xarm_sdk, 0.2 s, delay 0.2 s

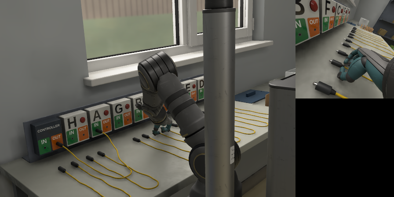R 515 -274 3, 45 -5 -89, -11 -99 0, 7, tips 15 26 90, 15 52 91, 6 37 62. Base. Camera -376 628 487, 70 -67 -25, -70 -71 -6
arm.set_servo_cartesian([515.2, -273.8, 3.1, -179.8, -27.0, -6.3])
arm.set_gripper_position(69)
arm.move_thumb(14.6, 25.5, 90.4)
arm.move_index(14.8, 52.5, 91.5)
arm.move_middle(5.6, 36.8, 62.1)
base.move(0.0, 0.0, 0.0)

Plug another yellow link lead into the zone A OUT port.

arm.set_servo_cartesian([516.1, -273.7, -2.1, -179.8, -27.0, -6.3])
arm.set_gripper_position(1)
arm.move_thumb(14.6, 28.3, 90.4)
arm.move_index(15.3, 45.0, 91.5)
arm.move_middle(5.6, 36.8, 62.2)
base.move(0.1, 0.0, 0.0)
